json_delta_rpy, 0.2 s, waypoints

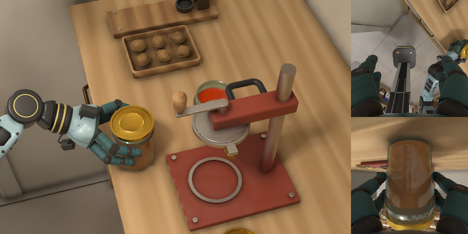R 424 -408 72, 45 -78 -42, 86 50 0, 79, tips 19 -47 131, 19 48 131, -19 50 131, -19 -48 131. L 461 -92 346, 0 0 -100, 0 -100 0, 112, tips 19 66 131, 19 -66 131, -19 -66 131, -19 66 131. Camera -97 -801 954, 54 30 -78, 49 -87 0

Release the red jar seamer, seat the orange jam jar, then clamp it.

{"right": {"position": {"x": 0.6, "y": 0.5, "z": 0.1}, "grip": 0.55, "thumb": {"thumb_x": 0.0, "thumb_y": 18.4, "thumb_z": -1.0}, "index": {"index_x": 0.0, "index_y": -26.5, "index_z": -2.0}, "middle": {"middle_x": 0.0, "middle_y": -30.0, "middle_z": -2.0}, "ring": {"ring_x": 0.0, "ring_y": 28.6, "ring_z": -2.0}}, "left": {"position": {"x": 0.3, "y": 0.0, "z": -0.1}, "rotation": {"roll": -0.1, "pitch": -0.1, "yaw": 0.0}}}
